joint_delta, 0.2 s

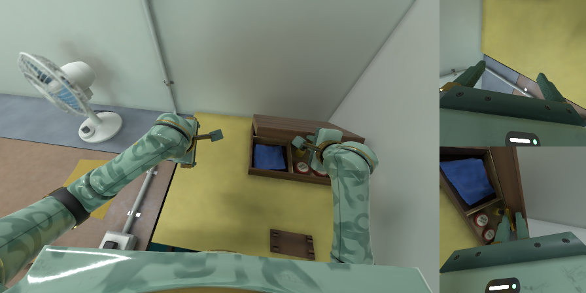R joints 1 6 0 129 26 -90 -55, 469 -271 993, 77 -7 -64, 63 -6 77, 14. L joints 34 24 -50 125 61 -127 10, 435 100 996, 53 -5 -85, -84 5 -53, 110. Torso joints 412. Base. Head 3 54. Camera 115 4 1439, 58 3 -81, 5 -100 0

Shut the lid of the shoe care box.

R483507494500481533496499 L500500500500500500500501 B500500500 E501500
